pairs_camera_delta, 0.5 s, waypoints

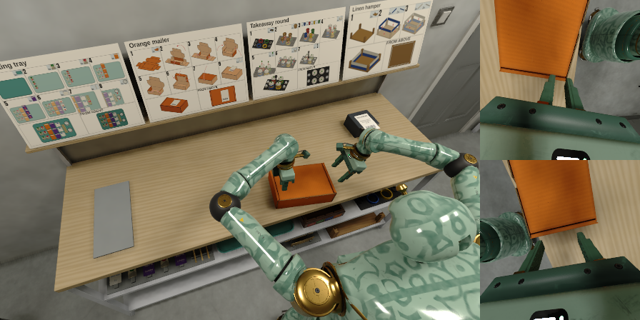R 407 50 1077, -31 58 75, -13 -81 57, 65. L 171 98 1019, 9 69 72, 14 71 -69, 20. Base. Camera 1007, -1 -61 -79

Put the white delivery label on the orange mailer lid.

R: position x=+62 y=+9 z=-48 rotation rx=+11.7 ry=+14.1 rz=-9.0 | L: position x=-29 y=-23 z=-18 rotation rx=+7.8 ry=+6.7 rz=-6.1 | base forward=+0 left=+0 turn_left=+0.0
